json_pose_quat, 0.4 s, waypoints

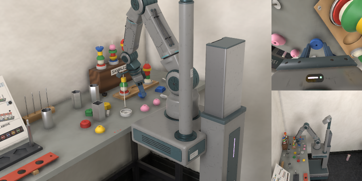R 421 -108 35, -14 -23 -96, 85 -53 0, 44. Base. Camera -842 1127 789, 67 -63 -39, -70 -71 -5
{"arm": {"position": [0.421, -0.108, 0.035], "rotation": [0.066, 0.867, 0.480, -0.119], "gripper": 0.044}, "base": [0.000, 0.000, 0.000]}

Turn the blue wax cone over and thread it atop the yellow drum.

{"arm": {"position": [0.439, -0.098, 0.113], "rotation": [0.066, 0.866, 0.481, -0.119], "gripper": 0.034}}
